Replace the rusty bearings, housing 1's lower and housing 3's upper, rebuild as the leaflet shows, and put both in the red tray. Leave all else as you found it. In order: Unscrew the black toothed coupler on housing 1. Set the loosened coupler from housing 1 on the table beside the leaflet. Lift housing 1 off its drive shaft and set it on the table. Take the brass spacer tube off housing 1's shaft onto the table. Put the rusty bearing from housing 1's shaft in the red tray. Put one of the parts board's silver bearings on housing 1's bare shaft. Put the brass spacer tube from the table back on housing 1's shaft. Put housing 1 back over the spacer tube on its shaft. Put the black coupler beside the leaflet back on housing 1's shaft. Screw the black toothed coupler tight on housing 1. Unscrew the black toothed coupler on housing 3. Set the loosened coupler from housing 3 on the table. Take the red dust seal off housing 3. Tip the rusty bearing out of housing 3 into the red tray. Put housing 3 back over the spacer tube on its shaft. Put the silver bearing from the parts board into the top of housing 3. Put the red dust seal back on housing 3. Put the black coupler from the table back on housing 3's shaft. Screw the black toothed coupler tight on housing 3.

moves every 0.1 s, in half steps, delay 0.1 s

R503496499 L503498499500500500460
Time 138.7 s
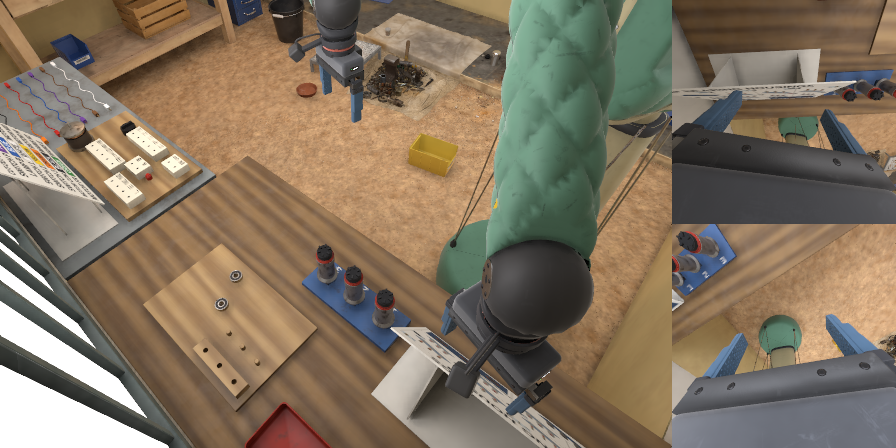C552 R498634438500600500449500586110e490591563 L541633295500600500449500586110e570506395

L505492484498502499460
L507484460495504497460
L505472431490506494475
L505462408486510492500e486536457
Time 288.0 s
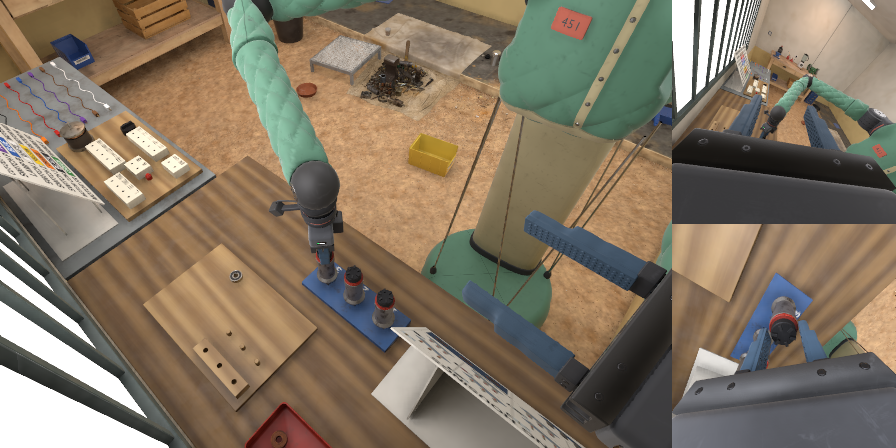C552 R486685376500600500514500599040e451600494 L527560291436510576572474564060e622647310

R503496500500606500500e502516490
R503498500498608501500
R503498500498608501500
R504498502500610500500e502518490
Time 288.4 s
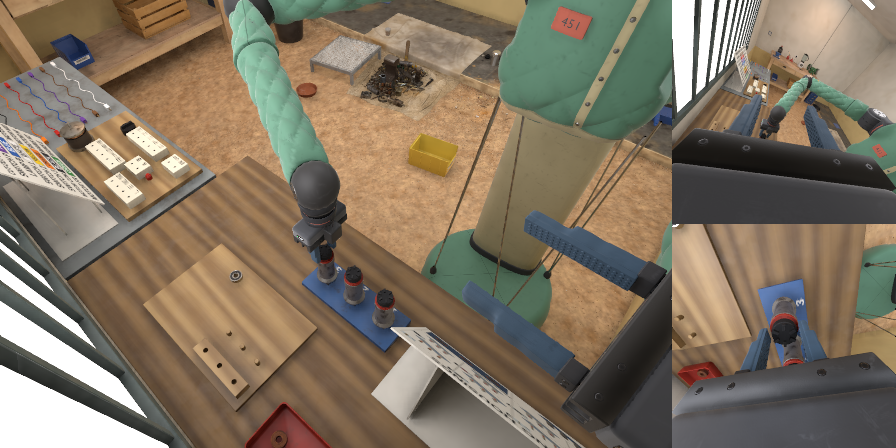C552 R486685376500600500582500558040e451603495 L527560291436510576572474564060e622646310

R503496500500606500500
R504494499500610500500
R503496500500608500500
R503498500500608500500e504518489
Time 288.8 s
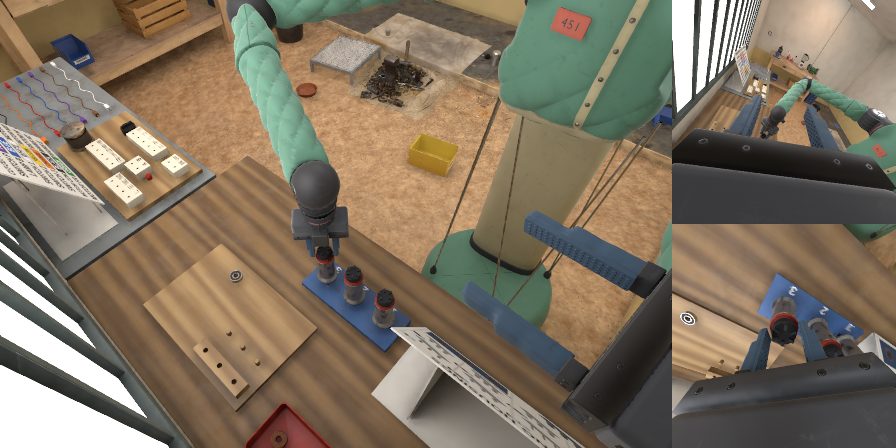C552 R486685376500600500598500481040e452606496 L527560291436510576572474564060e622647310

R503498500501610502500
R504498502501610502500
R503498500498606501500e504518492
R503496500498608501500
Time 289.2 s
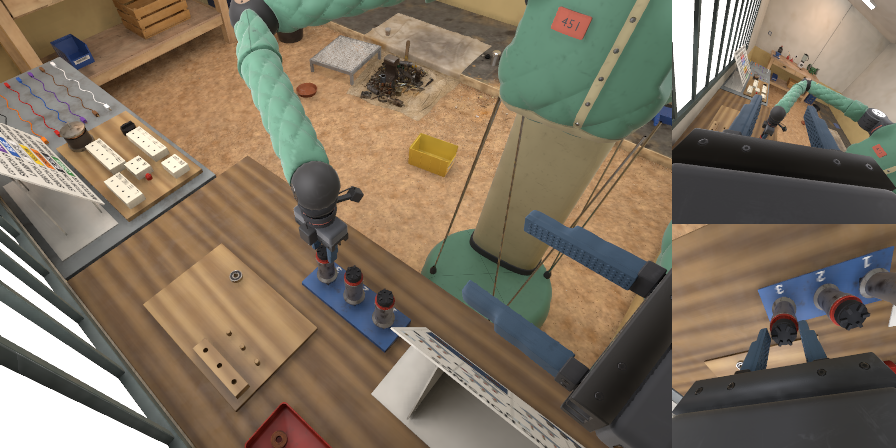C552 R486685376500600500553500415040e452609496 L527560291436510576572474564060e622647310

R503496500500604500460
R503498500500572500500
R503498500500530500500
hold
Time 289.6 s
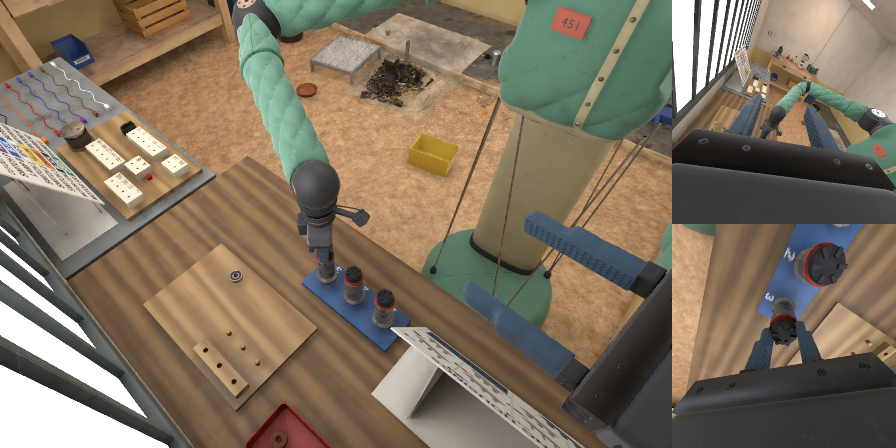C552 R486685376500600500494500400032e453611497 L527560291436510576572474564060e622647310

R503498500500498500500
R503498500500464500500e499496483
R503496500500420500500
R503496500500396500500
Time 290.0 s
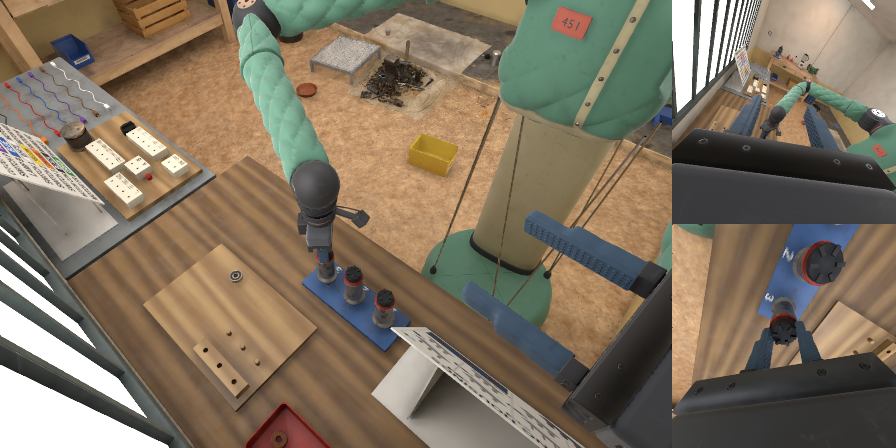C552 R486685376500600500503500400032e453611497 L527560291436510576572474564060e622647310

R503496500500390500500e496484483
R503496500500390500500
R503496500500392500500
R504496502500392500500
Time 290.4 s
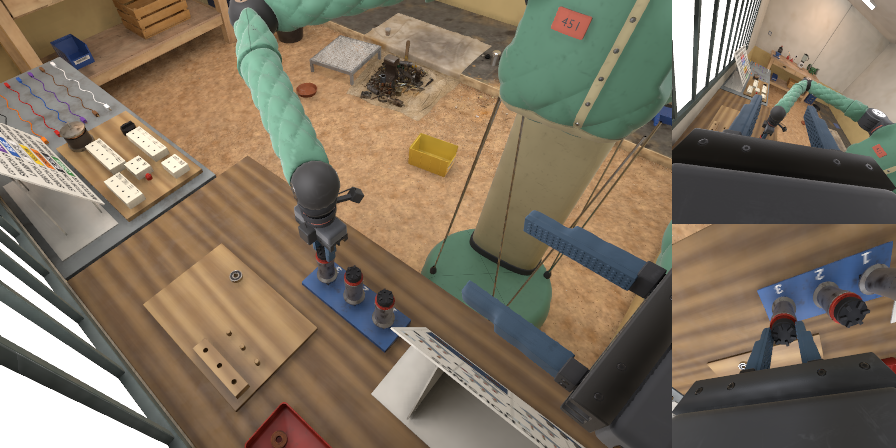C552 R486685376500600500580500440032e452606496 L527560291436510576572474564060e622647310

R504496502500392500500e497490484
R503496500500394500500
R503496500500390500500
R503496500500390500500e497486484
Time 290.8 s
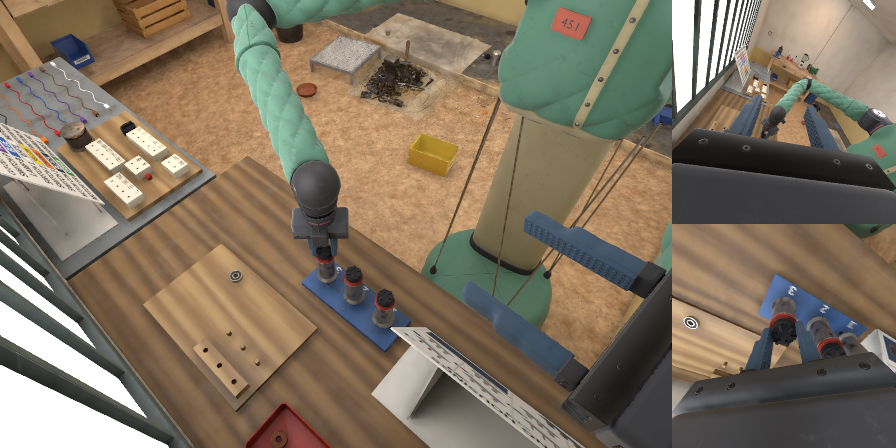C552 R486685376500600500598500518032e451604495 L527560291436510576572474564060e622647310

R503496500500394500500
R503496500500390500500
R503496500500390500500
R503496500500390500500e499492483
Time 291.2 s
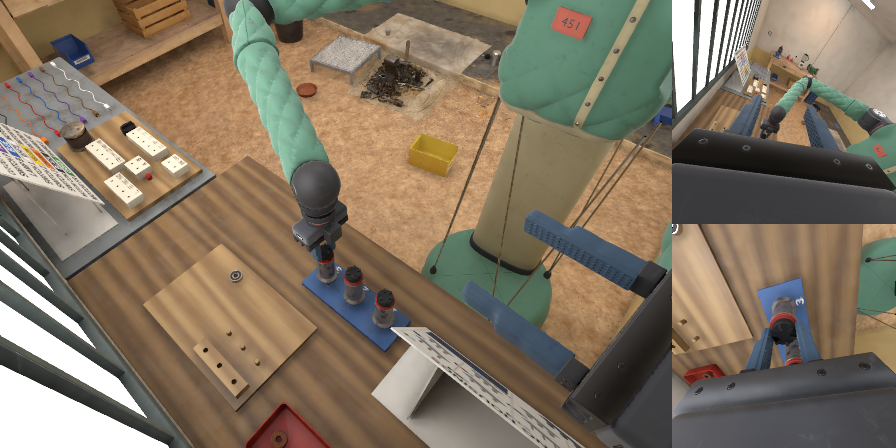C552 R486685376500600500563500577032e451601494 L527560291436510576572474564060e622647310

R503496500500390500500
R503496500500392500500
R503496500500392500500e499492483
R504496502500394500500
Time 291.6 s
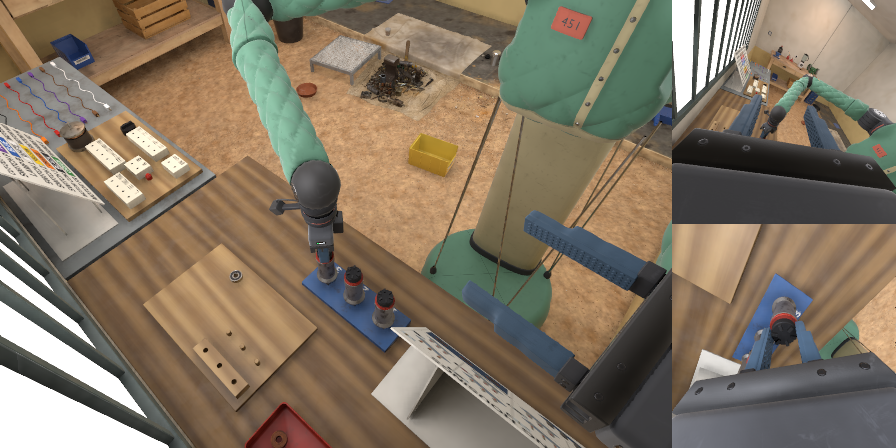C552 R486685376500600500476500597032e450598493 L527560291436510576572474564060e622646310

R503496500500390500500e497486484
R503496500500392500500
R503496500500394500500
R504496502500392500500
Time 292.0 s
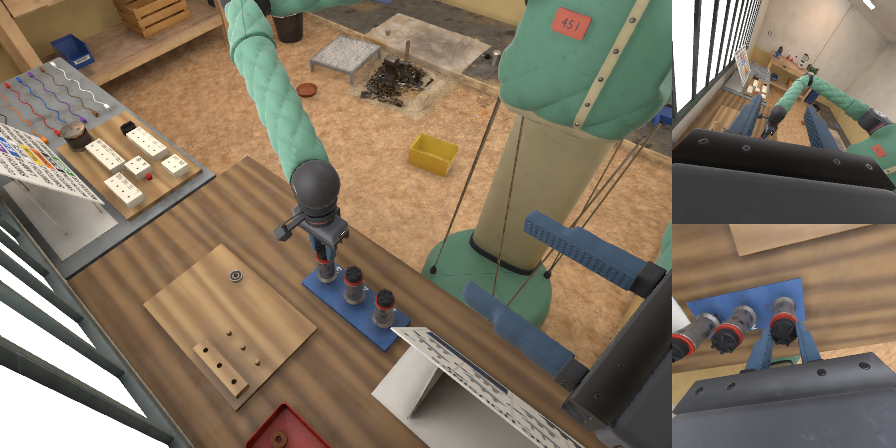C552 R486685376500600500418500558032e450595493 L527560291436510576572474564060e622647310

R504496502500390500514e499490483
R503496500500420500509
R503498500500464500500
hold
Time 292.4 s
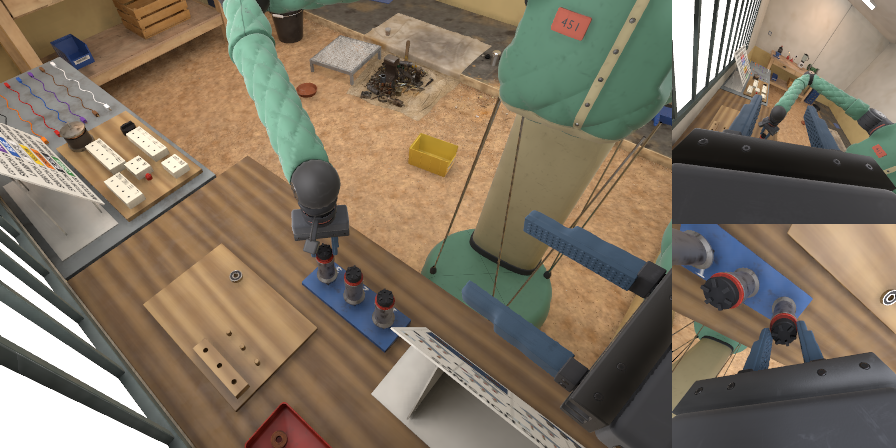C552 R486685376500600500401500485046e450593492 L527560291436510576572474564060e622647310

R503496500
hold
hold
hold
R503496500501546502500
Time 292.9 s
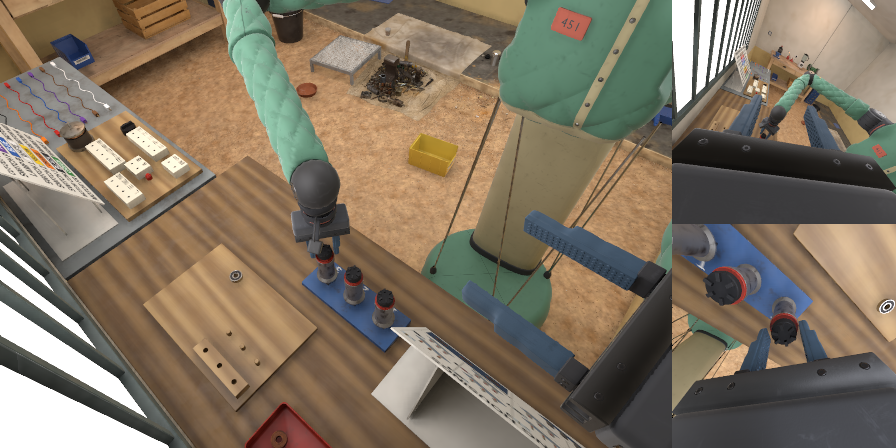C552 R486685376500600500401500484041e450593492 L527560291436510576572474564060e622647310

R503496500501590502500
R504498502500606500500e502518490
R503498503500608500500
R503496500500608500500
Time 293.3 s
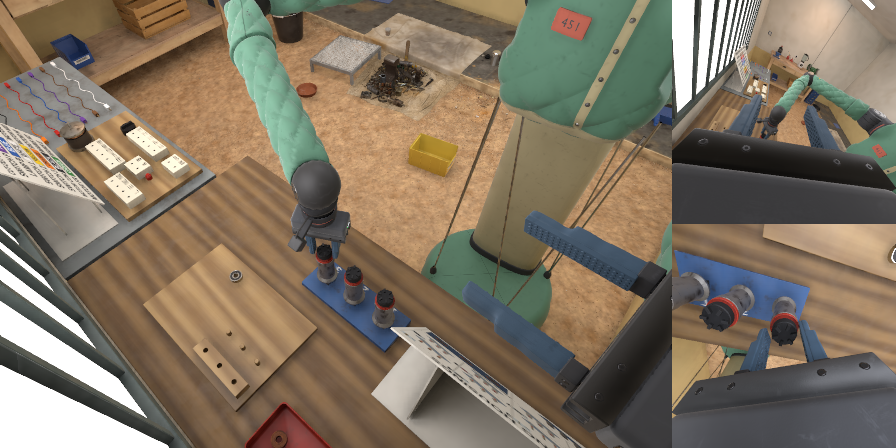C552 R486685376500600500407500537041e450595492 L527560291436510576572474564060e622647310

R503498500500608500500e501514492
R502496499498610501500
R503498500500608500500
R504498502500608500500
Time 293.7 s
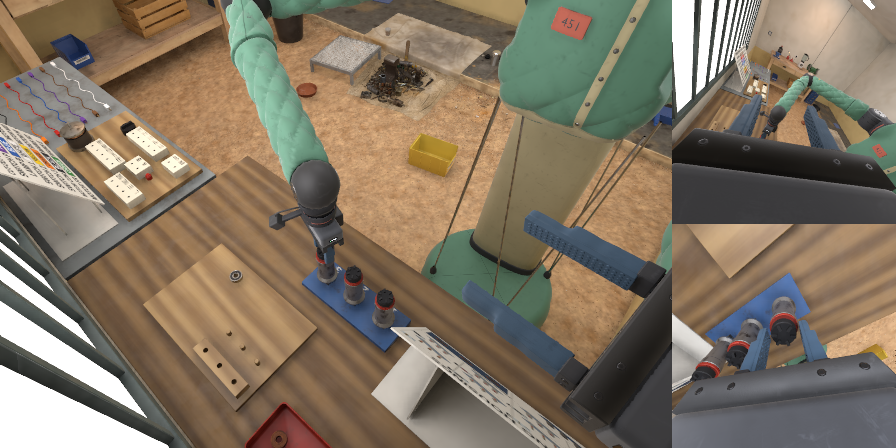C552 R486685376500600500473500596041e450598494 L527560291436510576572474564060e622647310

R503496500500608500500e502516490
R503496500500606500500
R504498499500608500500
R504498502500608500500e502516490
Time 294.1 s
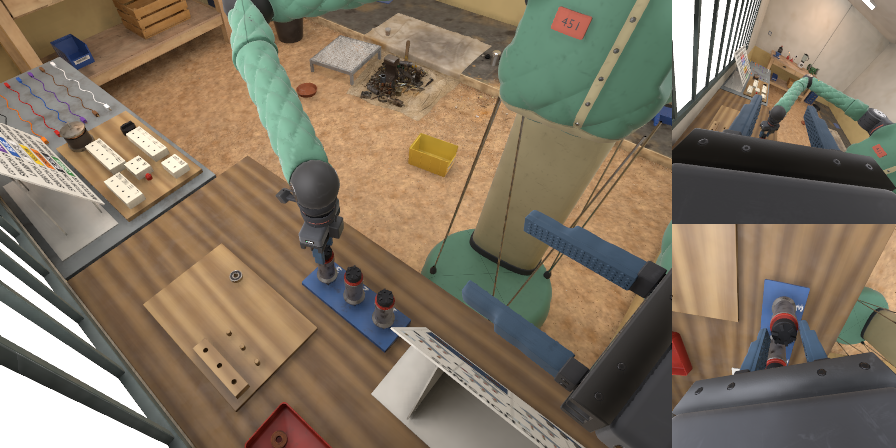C552 R486685376500600500543500590041e451600494 L527559291436510576572474564060e622646310

R503496500500608503500
R503496500501608502500
R504498502500606500500
R503496500498608501500e502514493
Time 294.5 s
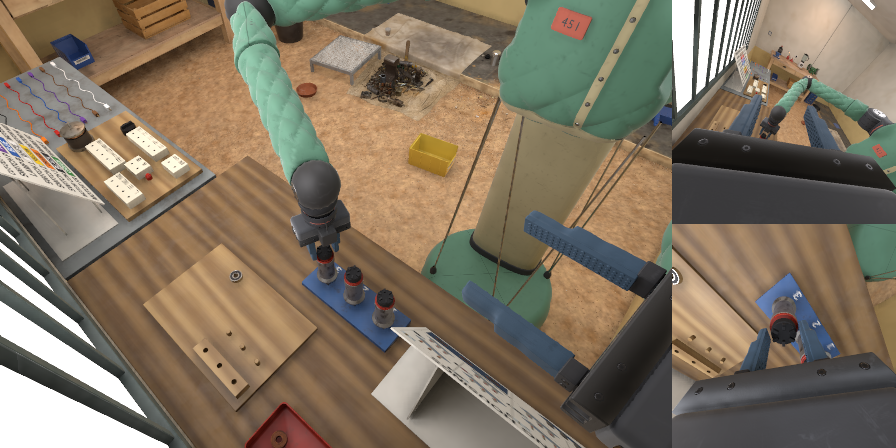C552 R486685376500600501598500521041e451604495 L527560291436510576572474564060e622647310

R503498500500606500500
R503496500500608500500
R503498500500606500500
R503498500501608502500e503516487
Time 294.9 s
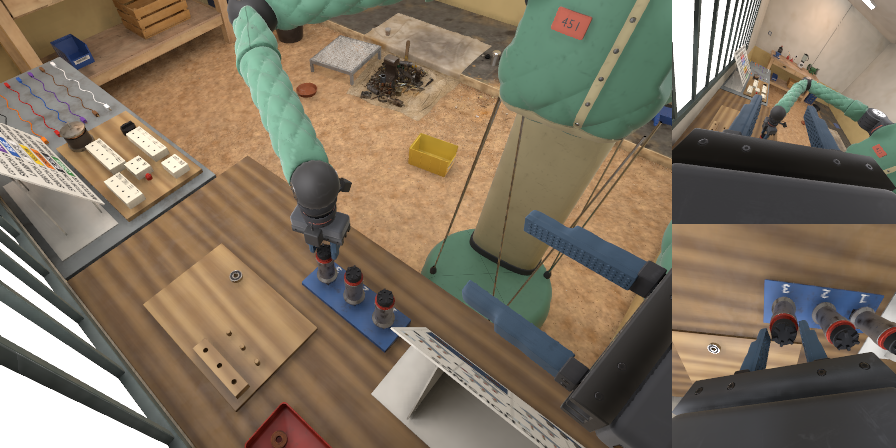C552 R486685376500600500583500444041e452607496 L527560291436510576572474564060e622647310

R503496500501610502500
R503496500500608500500
R504498502500604500460
R503498500500570500500e503512487
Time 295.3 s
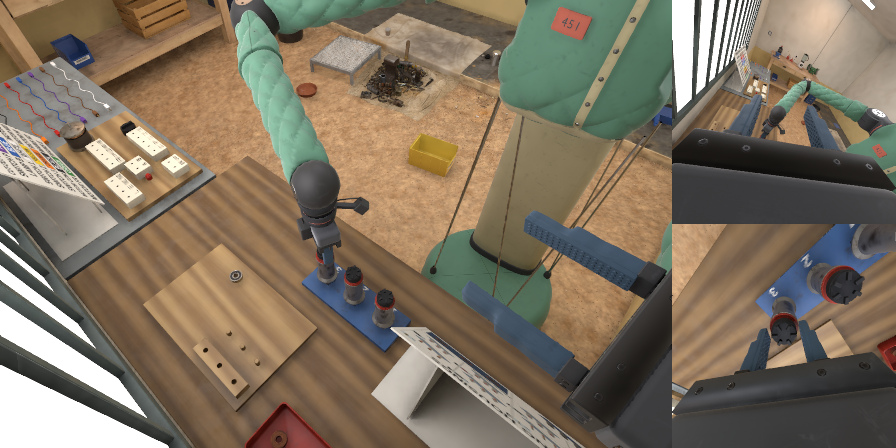C552 R486685376500600500515500401041e453611497 L527560291436510576572474564060e622647310

R503496500498528501500
R503496500
R503496500501498502500
R503496500501464502500
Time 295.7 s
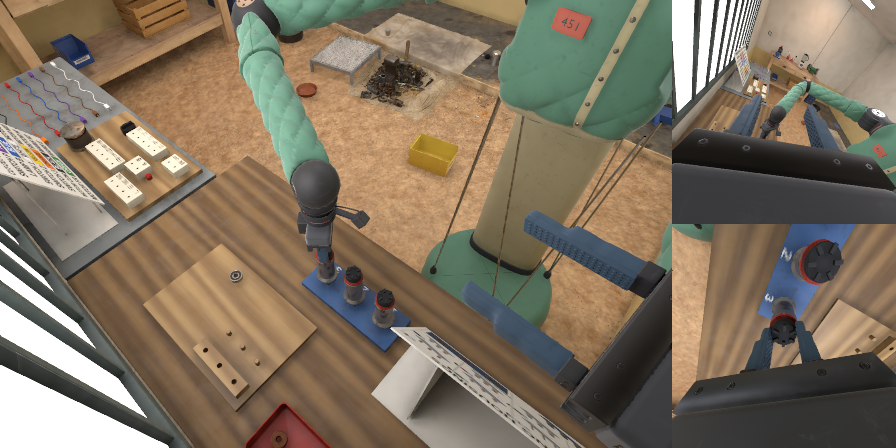C552 R486685376500600500493500400032e453610497 L527560291436510576572474564060e622647310

R503496500500420500500
R503496500500398500500
R503496500500394500500e496486483
R503496500500392500500
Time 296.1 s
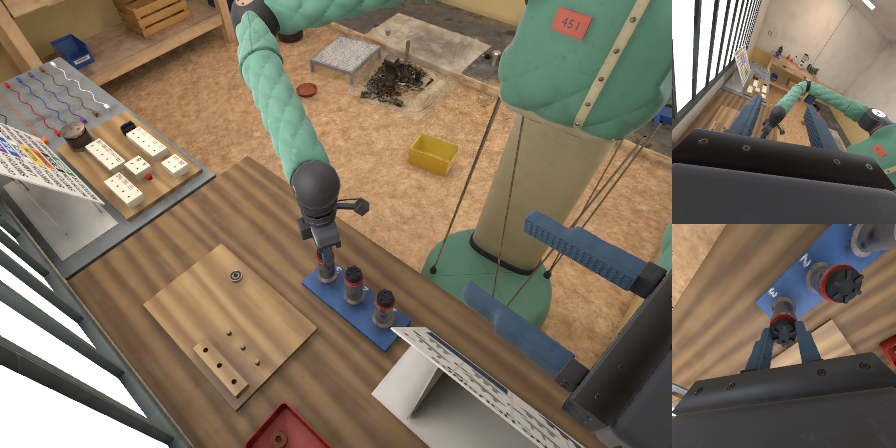C552 R486685376500600500550500413032e452608496 L527560291436510576572474564060e622647310

R503496500500392500500
R503496500500394500500
R503496500500394500500e497488484
R503496500500392500500
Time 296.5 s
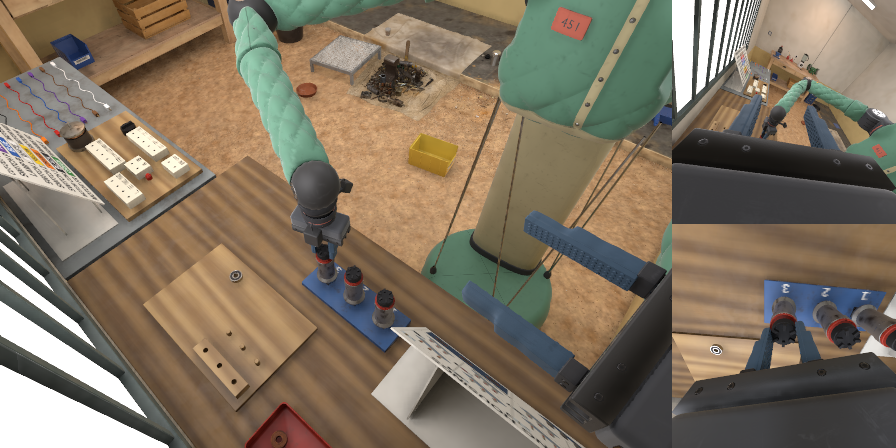C552 R486685376500600500597500477032e452605495 L527560291436510576572474564060e622647310

R503496500500392500500
R503496500500390500500e497488484
R503496500500392500500
R503496500500392500500
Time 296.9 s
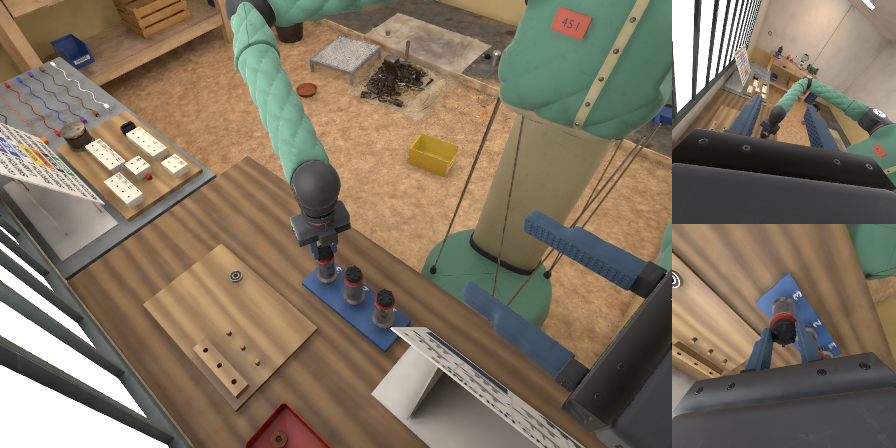C552 R486685376500600500583500555032e451601494 L527560291436510576572474564060e622647310

R503496500500392500500
R503496500500392500500e497486484
R504496502500392500500
R504496502500392500500
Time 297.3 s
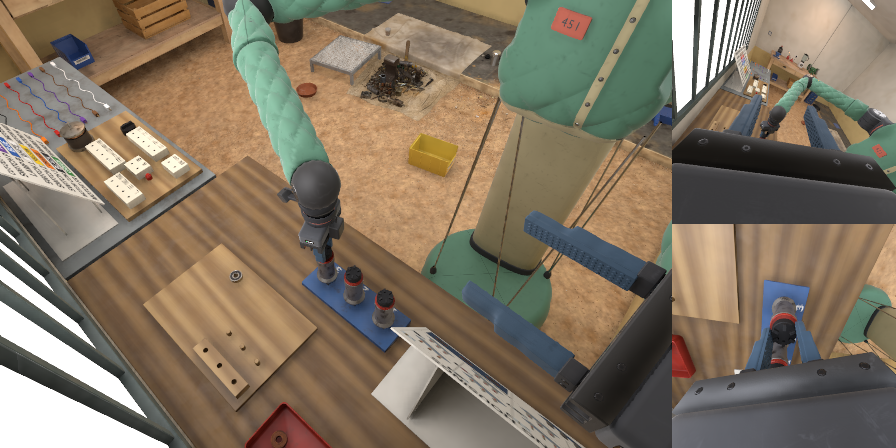C552 R486685376500600500516500599032e450598494 L527560291436510576572474564060e622647310

R503496500500392500500
R503496500502390499500e499492483
R503496500500392500500
R503496500500392500500
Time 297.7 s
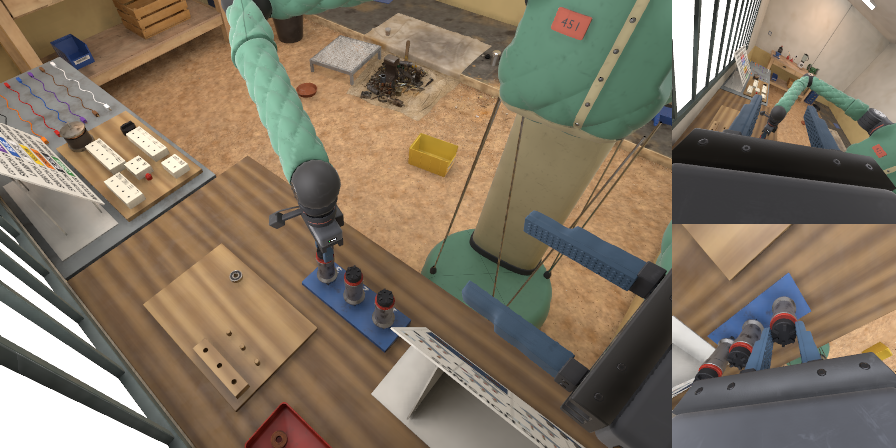C552 R486685376500600500448500585032e450597493 L527560291436510576572474564060e622646310

R503496500500390500500e499492480
R503496500500392500500
R504496502500392500514
R504496502500418500509
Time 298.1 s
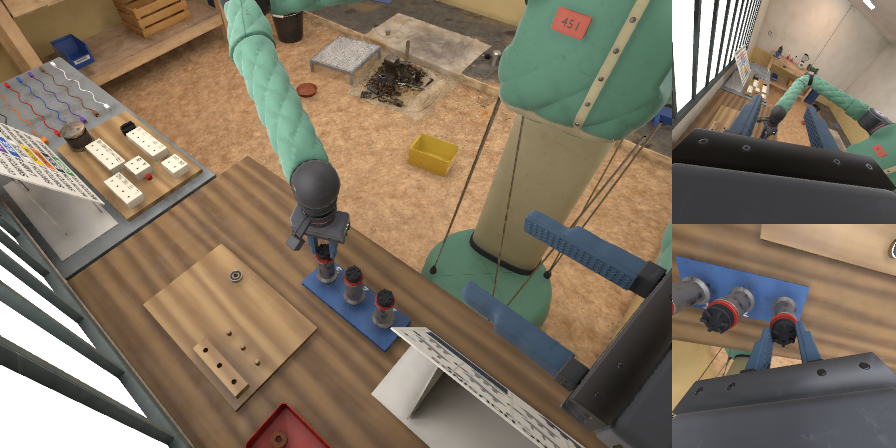C552 R486685376500600500402500521032e450594492 L527560291436510576572474564060e622647310

R503496500500464500500
hold
hold
hold
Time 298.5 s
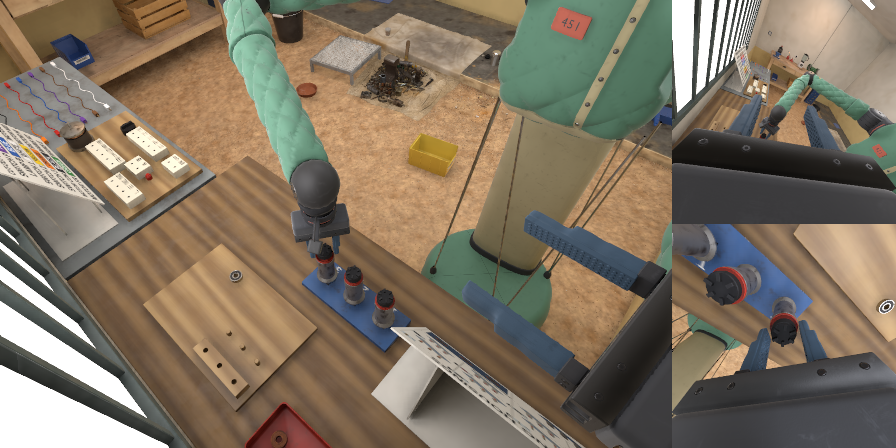C552 R486685376500600500401500484041e450593492 L527560291436510576572474564060e622647310

R503496500501546502500e500504484
R503496500501592502500
R504498502500608500500
R504498502500610500500e501514494
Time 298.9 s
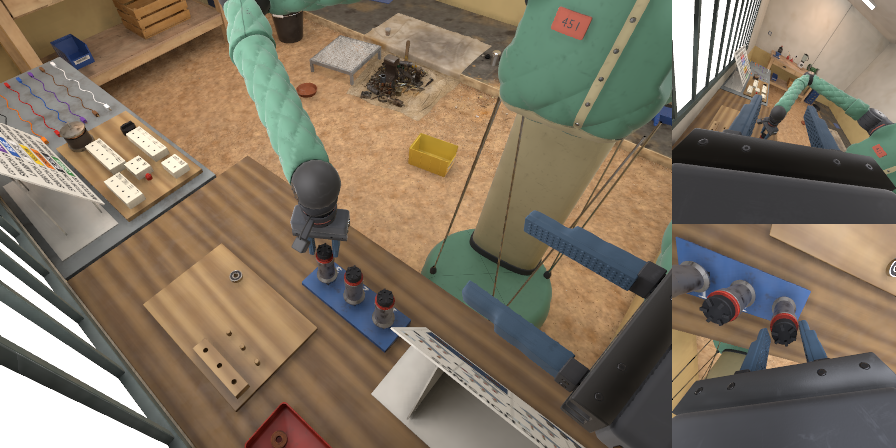C552 R486685376500600500407500538041e450595493 L527560291436510576572474564060e622647310

R503496500500608500500
R503496500500608500500
R503498500500610500500
R503496500498608501500e502514490
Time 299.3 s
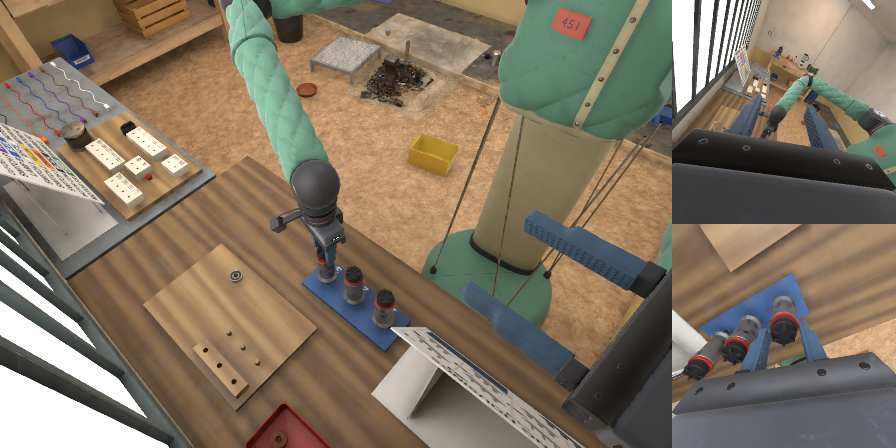C552 R486685376500600500465500594041e450598493 L527560291436510576572474564060e622647310

R503498500498608501500
R503496500500608500500
R504498502500610500500e502518490
R503496500500610500500
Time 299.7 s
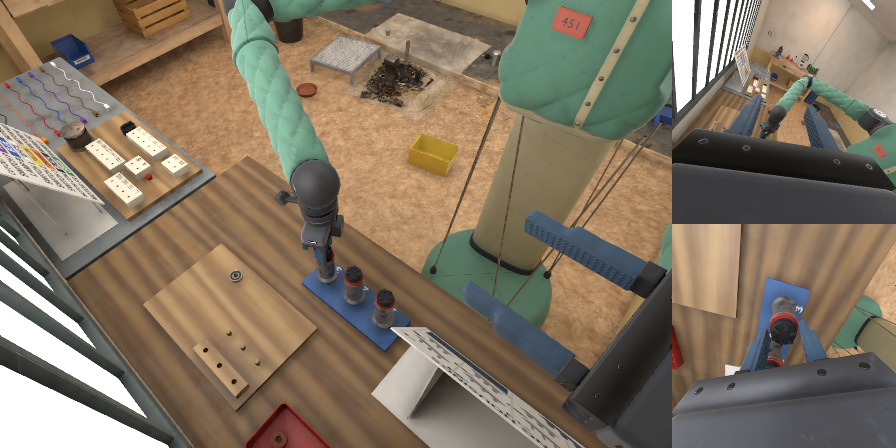C552 R486685376500600500545500590041e451600494 L527560291436510576572474564060e622646310

R503496500500610500500
R503498500500606500500e502516490
R503498500500608500500
R503496500501612502500
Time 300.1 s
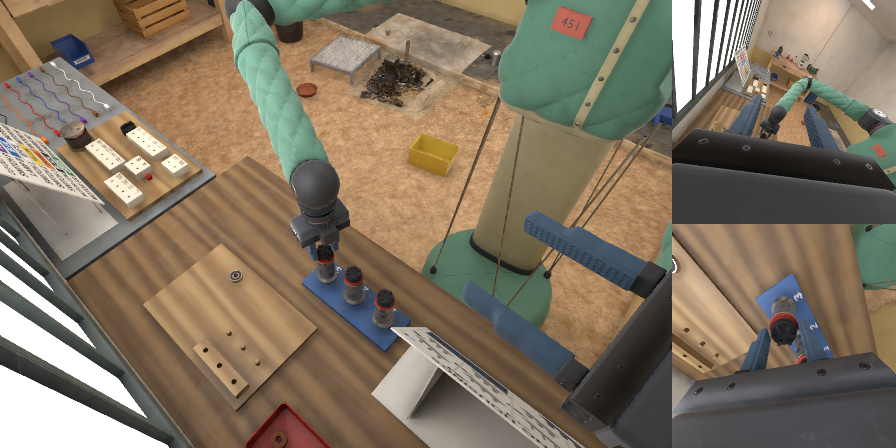C552 R486685376500600500592500539041e451602495 L527560291436510576572474564060e622646310

R503496500501610502500
R503498500498608501500e502514490
R503498500498608501500
R503496500500608500500
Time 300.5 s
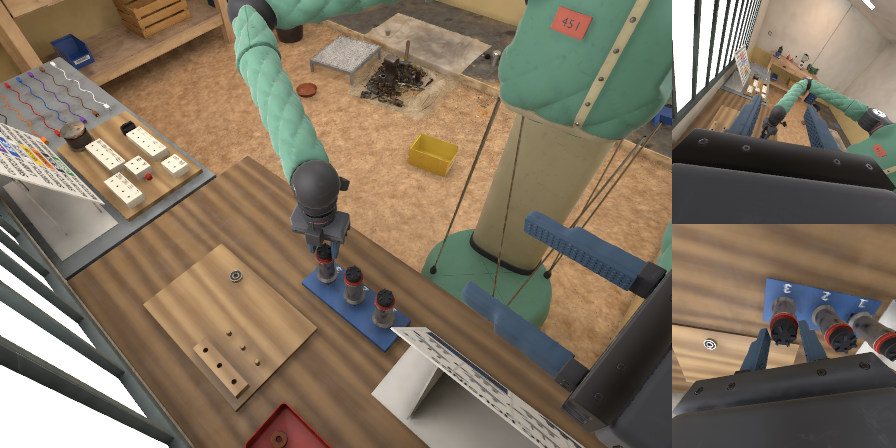C552 R486685376500600500591500458041e452605496 L527560291436510576572474564060e622647310

R504496502500610500500
R503496500500608500500e502514490
R503498500500608500500
R504498499500608500500
